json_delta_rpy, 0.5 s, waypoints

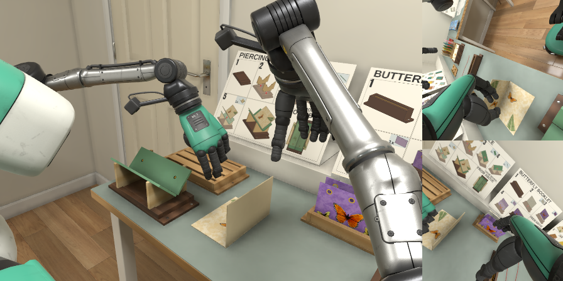R 550 -216 1071, 0 0 -100, 100 0 0, 96, tips 15 -12 123, 21 106 124, 4 106 125, -13 107 122, -28 104 102. L 550 -29 955, 37 2 -93, 38 91 17, 15, tips 15 -32 124, 24 -62 125, 7 -62 125, -10 -41 66, -22 -39 59. Base. Camera 90 -417 1278, 71 59 -39, 64 -77 1

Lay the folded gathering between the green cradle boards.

{"right": {"position": {"x": -0.1, "y": -0.2, "z": 0.5}, "rotation": {"roll": 0.1, "pitch": 0.0, "yaw": 0.0}}, "left": {"position": {"x": 36.8, "y": -79.9, "z": -12.7}, "rotation": {"roll": -9.2, "pitch": 3.5, "yaw": 18.9}, "grip": 0.15, "thumb": {"thumb_x": 0.0, "thumb_y": -0.3, "thumb_z": 0.1}, "index": {"index_x": 0.0, "index_y": 0.5, "index_z": 0.1}, "middle": {"middle_x": 0.0, "middle_y": 0.7, "middle_z": 0.0}, "little": {"little_x": 0.9, "little_y": -0.1, "little_z": -0.3}}}
